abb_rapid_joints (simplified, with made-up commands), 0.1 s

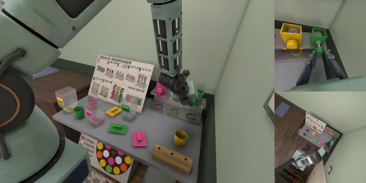R joints 28 43 2 116 0 -32 -41, 610 -287 152, 71 -34 -61, 1 -87 50, 30. Torso joints 388. Base. Camera -32 -270 506, 80 37 -48, 45 -89 5
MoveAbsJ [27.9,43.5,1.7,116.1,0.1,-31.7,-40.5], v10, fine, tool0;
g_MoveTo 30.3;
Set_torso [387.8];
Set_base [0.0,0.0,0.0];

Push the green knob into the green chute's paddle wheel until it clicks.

MoveAbsJ [27.5,43.8,1.5,115.1,0.6,-31.0,-40.7], v40, fine, tool0;
g_MoveTo 0.3;
